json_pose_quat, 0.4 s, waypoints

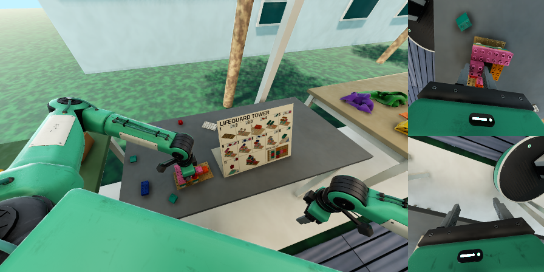R 362 -326 79, 0 -1 -100, -84 54 -1, 80. L 384 166 91, 0 0 -100, 81 59 0, 30. Base. Head 15 48. Camera 130 19 669, 65 17 -74, 26 -97 0
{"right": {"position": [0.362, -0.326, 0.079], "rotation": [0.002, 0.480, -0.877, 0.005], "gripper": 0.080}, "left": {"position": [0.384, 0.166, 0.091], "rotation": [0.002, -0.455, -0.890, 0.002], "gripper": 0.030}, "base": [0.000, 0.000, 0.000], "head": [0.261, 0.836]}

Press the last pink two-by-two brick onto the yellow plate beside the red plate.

{"right": {"rotation": [0.002, 0.480, -0.877, 0.006]}, "left": {"position": [0.384, 0.167, 0.088], "rotation": [0.000, -0.457, -0.889, 0.000], "gripper": 0.021}, "head": [0.259, 0.836]}
